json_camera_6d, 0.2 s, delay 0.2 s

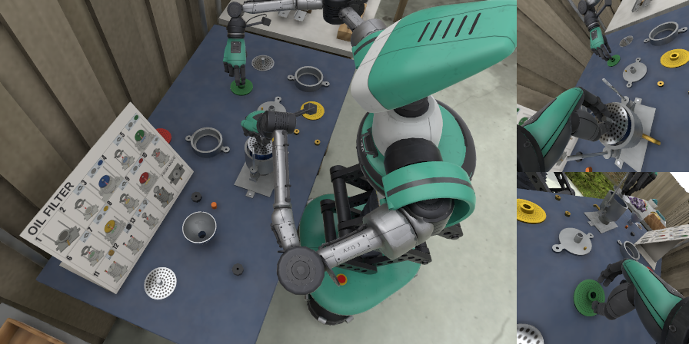R -61 -343 1354, 1 53 85, -5 85 -52, 37, tips 15 20 125, 24 73 126, 7 72 125, -10 40 66, -21 40 59. L 12 -94 1078, 1 53 85, 47 75 -47, 5, tips 15 -35 124, 23 -57 125, 6 -55 125, -10 -43 56, -22 -42 50. Base. Camera 1810, -1 -52 -85
{"right": {"position": [-0.061, -0.343, 1.354], "rotation": [0.999, 0.034, -0.034, -0.047, 0.850, -0.525], "gripper": 0.037, "thumb": [0.015, 0.020, 0.125], "index": [0.024, 0.073, 0.126], "middle": [0.007, 0.072, 0.125], "ring": [-0.010, 0.040, 0.066], "little": [-0.021, 0.040, 0.059]}, "left": {"position": [0.012, -0.094, 1.078], "rotation": [0.883, -0.401, 0.242, 0.468, 0.748, -0.470], "gripper": 0.005, "thumb": [0.015, -0.035, 0.124], "index": [0.023, -0.057, 0.125], "middle": [0.006, -0.055, 0.125], "ring": [-0.010, -0.043, 0.056], "little": [-0.022, -0.042, 0.050]}, "base": [0.000, 0.000, 0.000]}

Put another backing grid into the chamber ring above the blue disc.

{"right": {"position": [-0.060, -0.329, 1.377], "rotation": [0.999, 0.034, -0.034, -0.047, 0.850, -0.525], "gripper": 0.037, "thumb": [0.015, 0.020, 0.124], "index": [0.024, 0.073, 0.126], "middle": [0.007, 0.072, 0.125], "ring": [-0.010, 0.040, 0.065], "little": [-0.021, 0.040, 0.059]}, "left": {"position": [0.011, -0.085, 1.092], "rotation": [0.881, -0.405, 0.245, 0.473, 0.775, -0.419], "gripper": 0.000, "thumb": [0.015, -0.046, 0.121], "index": [0.022, -0.051, 0.124], "middle": [0.006, -0.050, 0.123], "ring": [-0.010, -0.044, 0.055], "little": [-0.021, -0.042, 0.050]}, "base": [0.000, 0.000, 0.000]}
